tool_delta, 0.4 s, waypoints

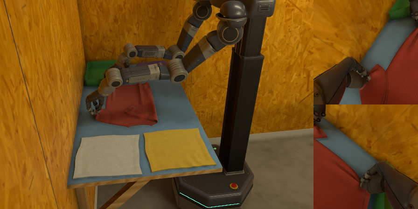R -264 745 1492, -3 100 0, -99 -3 -15, 0, tips 17 38 125, 23 52 126, 8 50 126, -13 46 121, -28 49 109. L -298 740 1217, -2 100 1, 94 3 -34, 0, tips 12 -44 124, 21 -45 124, 2 -53 126, -12 -47 122, -27 -49 109. Base. Camera 1564, 0 50 87, 100 1 0

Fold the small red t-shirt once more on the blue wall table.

R500489482496500500500t502536482i496480491m497488493r500500500l500500500 L512520462504499487500t507469484i498514493m502511495r500500500l500500500 B500500500
